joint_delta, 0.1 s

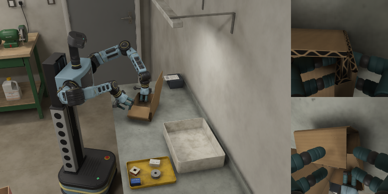R joints 130 49 -123 132 -96 54 102, 437 -102 111, 43 23 -87, -88 34 -34, 36, tips 19 -26 111, 19 26 110, -19 26 111, -19 -26 111. L joints 113 32 -127 95 -70 64 139, 496 151 2, 0 -2 -100, 5 100 -2, 6, tips 19 13 107, 19 -9 105, -19 -9 105, -19 12 105. Torso joints 636. Base. Camera 903 -1667 1222, -18 83 -53, 98 20 -2

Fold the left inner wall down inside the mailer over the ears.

R499497501497501501499501t500500500i500500500m500500500r500500500 L499499500497501501498497t500498499i500501499m500501500r500497499 B500500500
